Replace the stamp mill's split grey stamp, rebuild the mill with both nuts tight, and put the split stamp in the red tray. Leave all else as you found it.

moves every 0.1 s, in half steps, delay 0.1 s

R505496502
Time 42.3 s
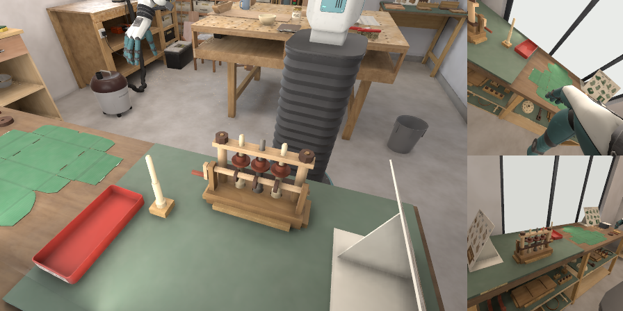C540 R414583501500600500457500410096t515488623i521606624m504606625r487607622l472604602e482523578

R505490502
R505478502e502498501
R505468502e501496503
R506466501e500496500
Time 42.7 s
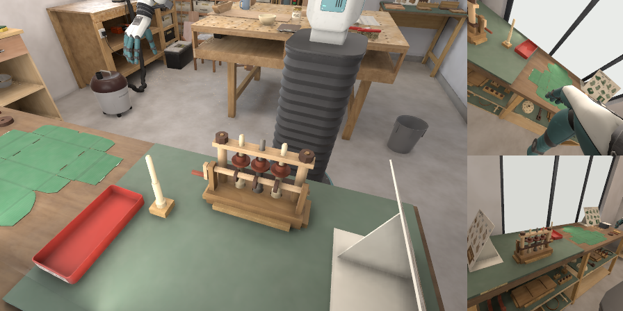C540 R414578501500600500457500410096t515488623i521606624m504606625r487607622l472604602e482521578

hold
hold
R504498502
hold
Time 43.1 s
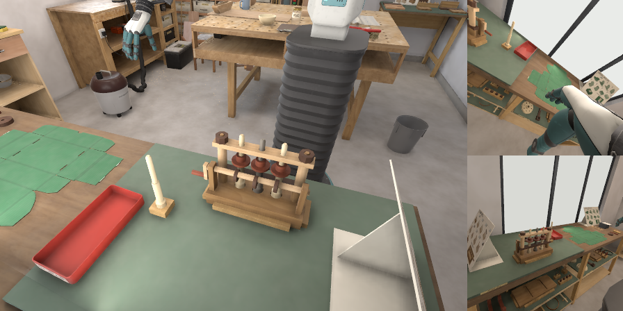C540 R414578501500600500457500410096t515488623i521606624m504606625r487607622l472604602e482521578

hold
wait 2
Ri501500500r500494501l500499500
Ri502500500m501500500r500467498l502482507
Rm502500500r502438474l505451500
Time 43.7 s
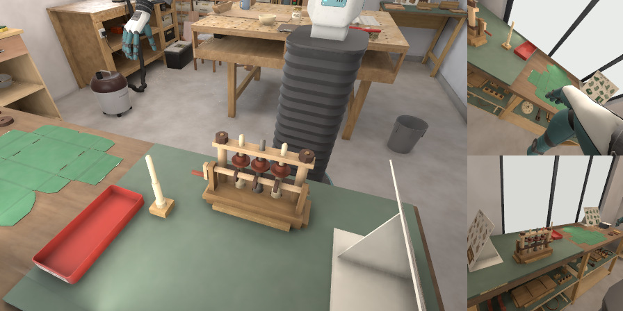C540 R414578501500600500457500410096t515488623i522605624m504606625r487603622l472603603e482521578

Ri502500500m502500500r502444453l507437475
Rr503468451l505454452
Rr502492471l503482460
Rr500499490l501500479
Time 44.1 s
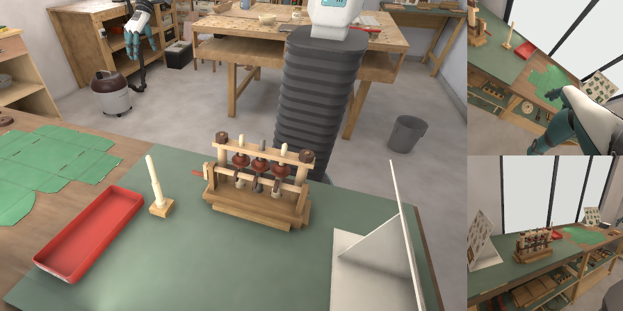C540 R414578501500600500457500410096t515488623i524605624m506606625r490540575l479537572e482521578

Rl501500496
Rr500501496l500501497 B501501503
B504503513
Rr500500498l500501499 B509506529
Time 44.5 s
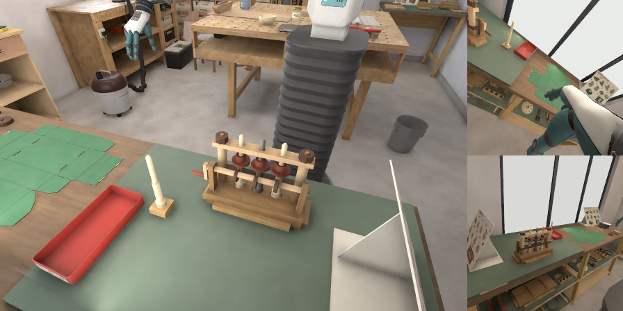C540 R414578499500600500458500409096t515488623i524605624m506606625r490540568l479538561e481521575

Rr500500499l500500499 B514510544
B518514555
B521516565
B523517570
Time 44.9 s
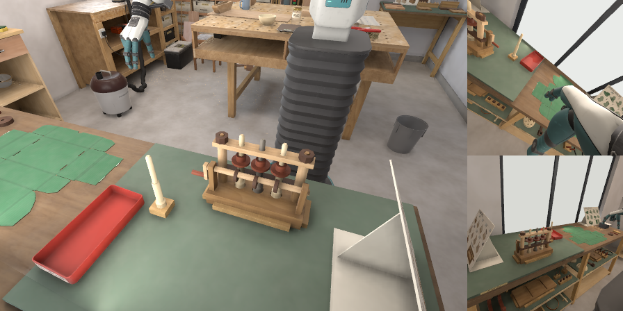C540 R423578465500600500471500404096t515488623i524605624m506606625r490540566l478539559e478521546

B522517569
B521516566
B518513557
B514511546
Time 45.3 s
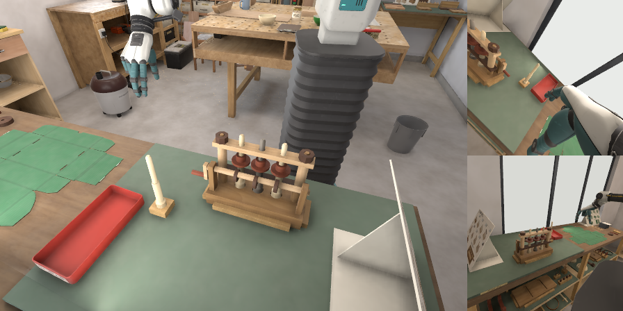C540 R443578418500600501491501400096t515488623i524605624m506606625r490540566l478539559e480521511

B510508531
B505504516
hold
hold
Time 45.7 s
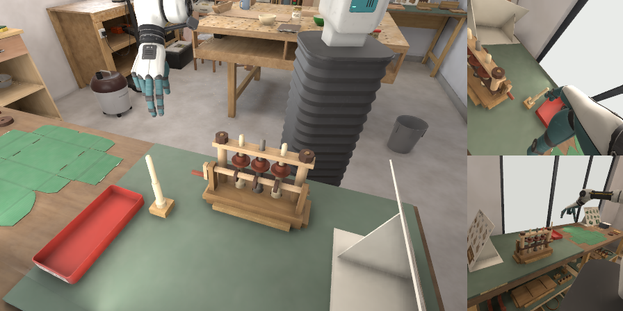C540 R454578401500600501499501400096t515488623i524605624m506606625r490540566l478539559e483520501

hold
hold
hold
hold
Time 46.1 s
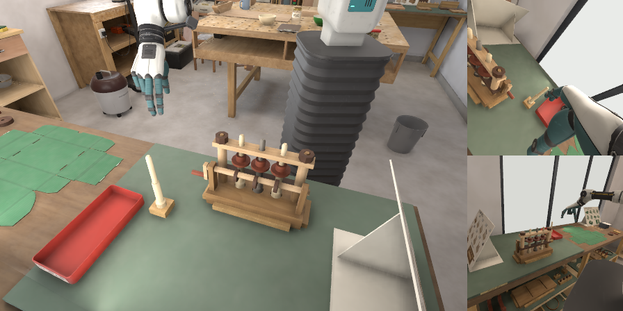C540 R453578403500600500499500400096t515488623i524605624m506606625r490540566l478539559e482521501

hold
hold
hold
R505498504
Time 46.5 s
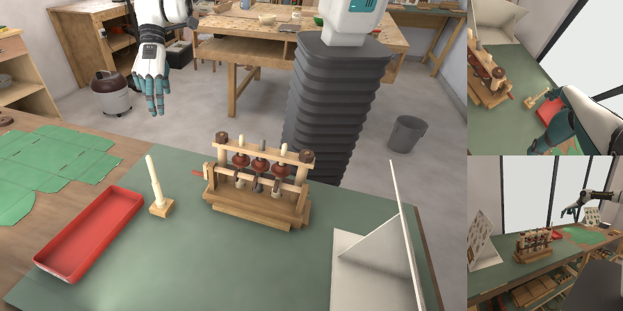C540 R453578402500600500499500400096t515488623i524605624m506606625r490540566l478539559e482521501

R507500503
R509506504503502499500
R511512505504504500500
R515520505506506501500
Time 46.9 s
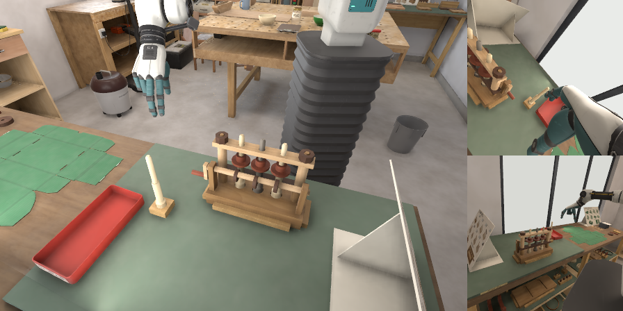C540 R454579403501600501498501400096t515488623i524605624m506606625r490540566l478539559e483524501

R518524504508506501500
R523526501509508500500
R526528496508510501500
R530528491508514501500
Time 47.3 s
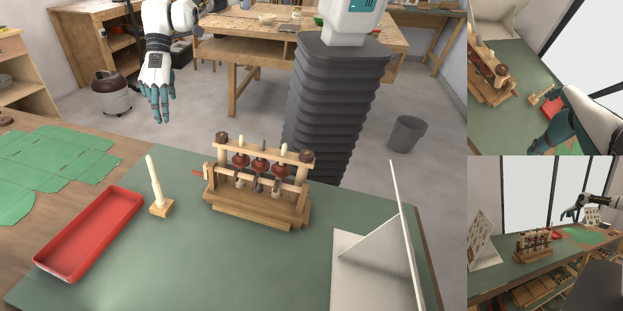C540 R457584403501600506493507400096t515488623i524605624m506606625r490540566l478539559e485534500

R535524485507516503500
R539518480507520505500
R544510474506522507500
R549502469504526506500
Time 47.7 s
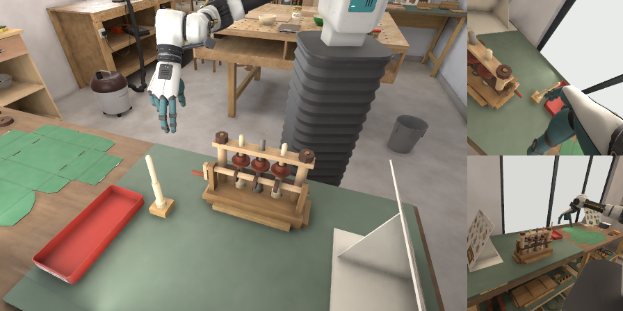C540 R463590400500599511481511402096t515488623i524605624m506606625r490540566l478539559e491550494

R550492465502530505500
R553484464499532506500
R555474463497534507500
R556466466493534506500
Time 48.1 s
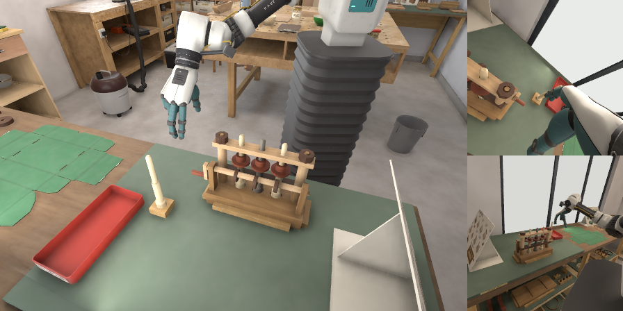C540 R473588393499599512461511409096t515488623i524605624m506606625r490540566l478539559e502564482

R555460469492534503500
R552456475492534503500
R551454479493534501500
R548456484493530501500
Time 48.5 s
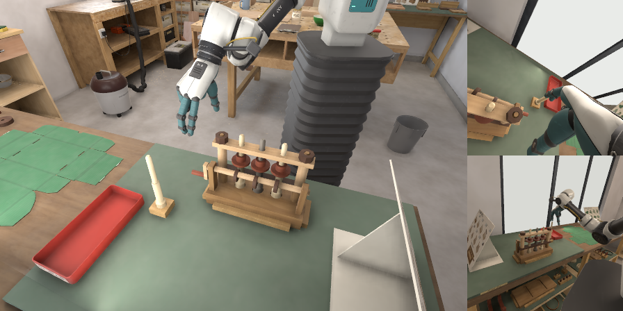C540 R484581386499600507440505420096t515488623i524605624m506606625r490540566l478539559e514570470

R544458489491526500500
R535464494493522501500
R528470497494518499500
R520478498496512498500
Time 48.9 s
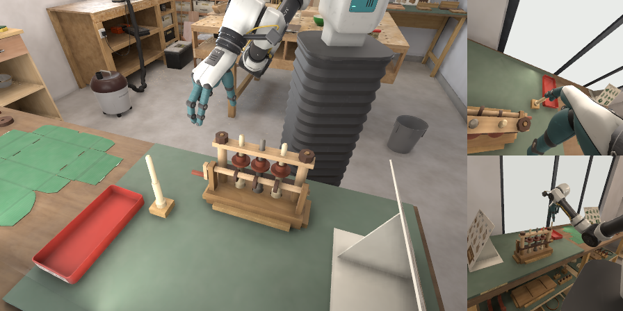C540 R491574383499600501427501432096t515488623i524605624m506606625r490540566l478539559e523572463

R513486501498506499500
hold
hold
R504496502500500500500
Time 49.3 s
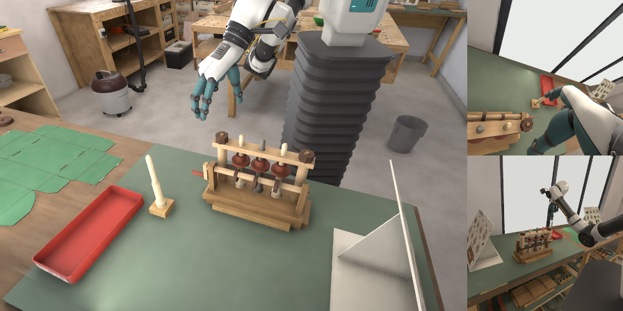C540 R493572383500600500424500435096t515488623i524605624m506606625r490540566l478539559e525572462

hold
R504500502500504500500t500508501i500489501m500492500
R503508503500512500500t500512501i500485501m500488500
R503518503500524500500t500512501i500487500m500488500
R505530502500538500500t500512500i500489500m500488500
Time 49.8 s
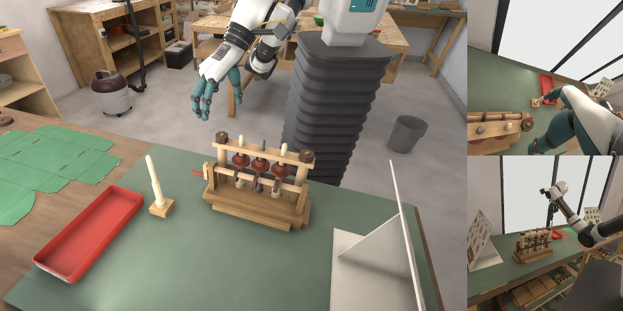C540 R493573383500600500420500439083t515497624i524593626m506597625r490540566l478539559e527573461

R505540502500550500500t500513500i500488500m500488500
R505542502499552502500t500513500i500488500m500488500
R505538502499548502500t500511500i500495500m500488500
R505530502500536500500t500504500i500496500m500495500
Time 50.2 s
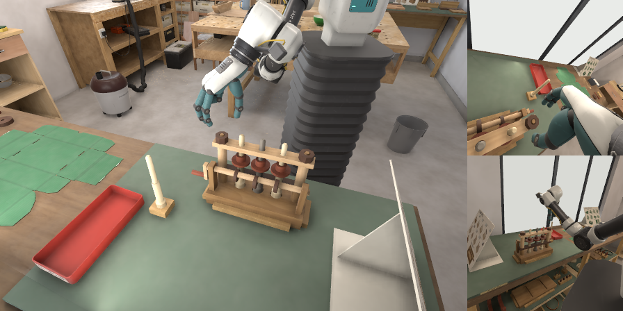C540 R494582383500600500404500472052t515513624i524579625m506581625r490540566l478539559e536575457

R503518503500524500500t500503500m500496500
R503508503500512500500t500501500i500498500
Rt500510499i499495499m500494499r500500498l501501499
Rt500501500i500499500m500499500r500500499l501500500
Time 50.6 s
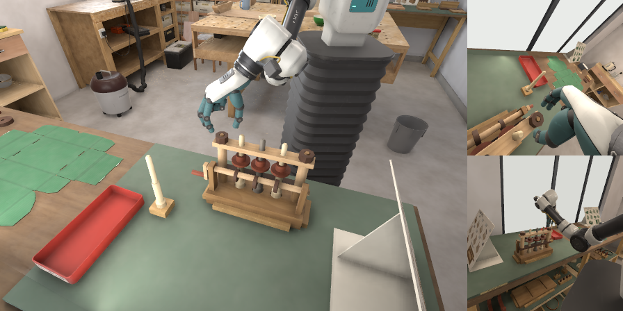C540 R494585384500600500401500483045t515517624i524576625m506577625r490540566l478539559e538575456

Ri500501500r500500501
Rr500500501
hold
hold
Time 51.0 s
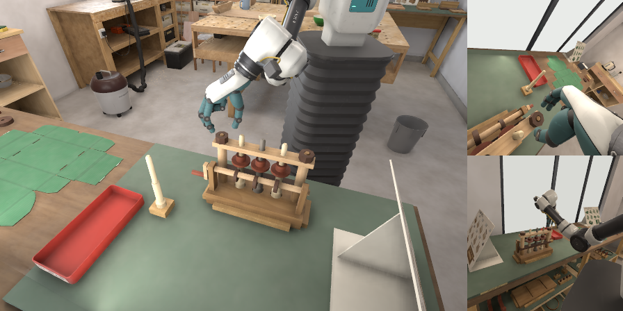C540 R494585383500600500402500483046t515516624i524577625m506577625r490540566l479539559e538575456

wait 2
R503494503
R505492504
hold
R503494503
hold
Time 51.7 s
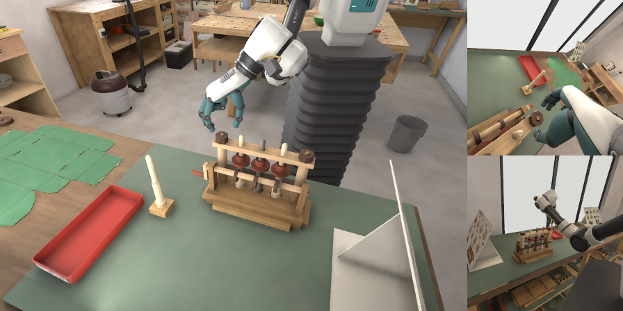C540 R495585384500600500402500483046t515516624i524577625m506577625r490540566l479539559e538575456

hold
R499508502
R497518501500502500500
R499528502
R499530502500502500500
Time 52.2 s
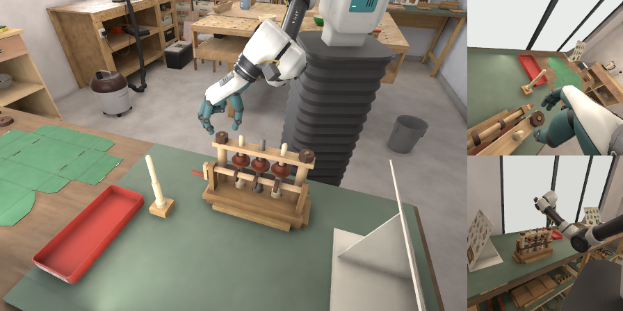C540 R494588384500600500401500484046t515516624i524577625m506577625r490540566l479539559e538576457

R502528501
R502520501499502502500t500507500i500494500m500494500
R504510502t500504500i500499500m500498500
Rt501515497i499493499m500493498r500500498l500501499
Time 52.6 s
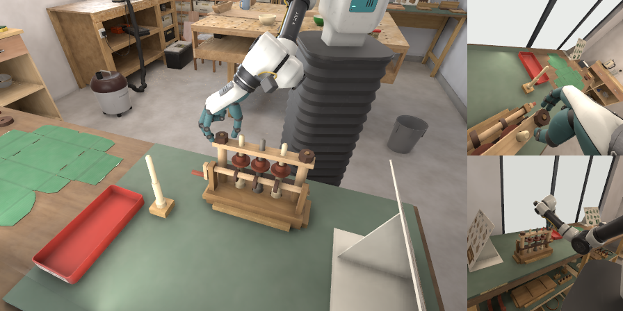C540 R494593384500600500401500485038t515520624i524574625m506573625r490540566l479539559e539578459

Rt500505500i500495500m500495500r499500500l500500501
Ri500496500r500500501l500500501
Rt500495501i501497501m500502501r500500501l500500501
Rt501509498i500497499m500496498r500500499l500500499
Rt502523493i499490497m500489496r500500497l500500497
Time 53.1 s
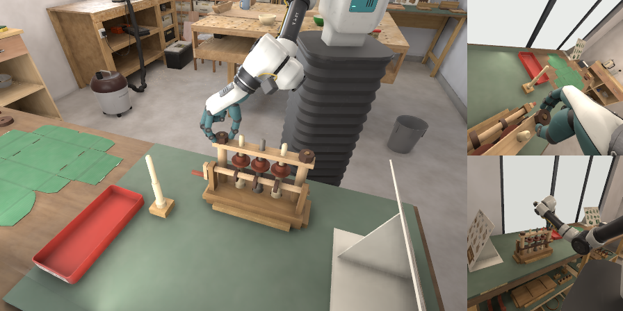C540 R494593384500600500401500485031t515525624i524569626m506571625r490540566l479539560e539578459

Rt503533487i498485495m500483493r500500497l501500497
Rt502523492i498489497m500488496r500500497
Rt502521493m499487496r500500497l501501497
Rr500500497
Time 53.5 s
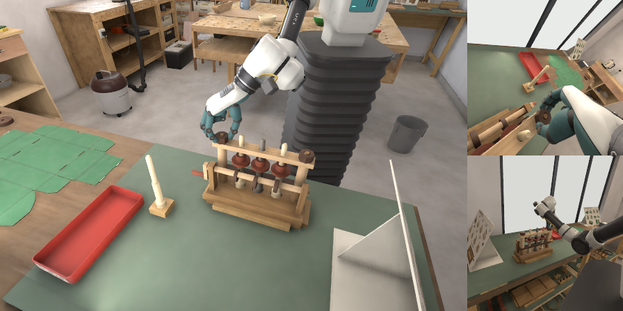C540 R494594383500600500401500484026t516528623i524568625m506570625r490540562l479539556e539578459

Rt502522493i499488497m499486496r500500497
Rt502524492i499487497m500486495r500500497l500500498
Rt502526491m500485495l500500498
Rt502525491r500501497l500500498
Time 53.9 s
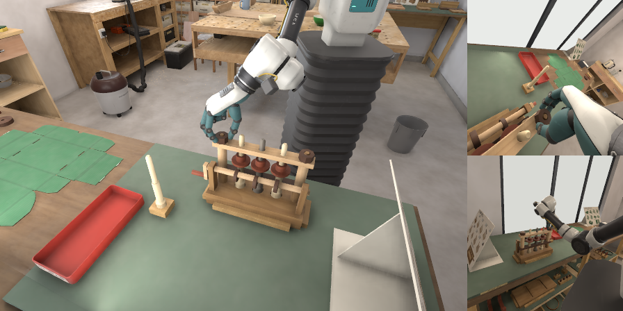C540 R494593383500600500401500484026t516528624i524567625m506570625r490540559l479540553e539578459

R501496503500482500500t502522492i498490497m500487495l500501498
R503496503500450500500t501520494m500488496
R502496505500420500500t501519494i498491498m500489496r500501499
R500496504500400500500i498492498l500501499
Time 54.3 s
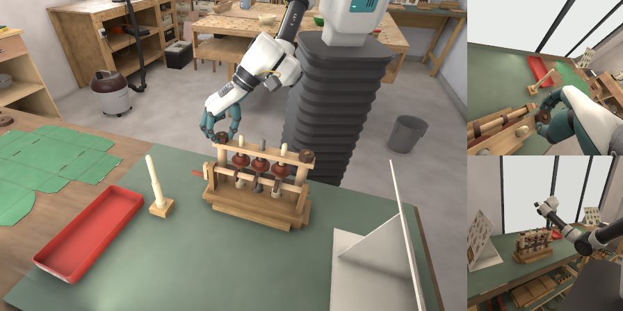C540 R494593384500600500410500456026t517528624i524567625m506569625r490541557l478541551e533580465

R500496504500388500500t500518495r500501499
R501496503500384500500t499518495i499492498m500490497r499501499
R501496503500384500500t498518495m500491497r499502499
R501496503499388497500
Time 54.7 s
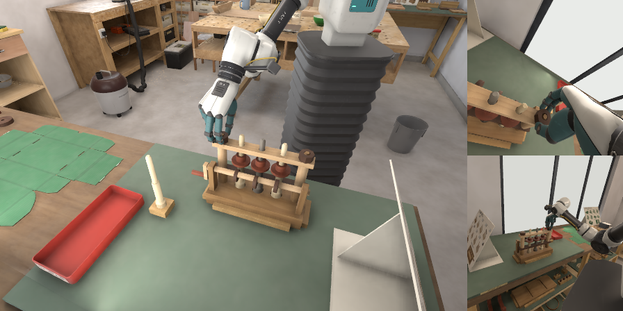C540 R494593384499600501466500406026t517527624i524567625m506569625r490542556l478542551e513575480

R501496503499394497500
R501496503499398497500t498517495
R500496500498400499500i499493498
R498496499500400500500t498517495
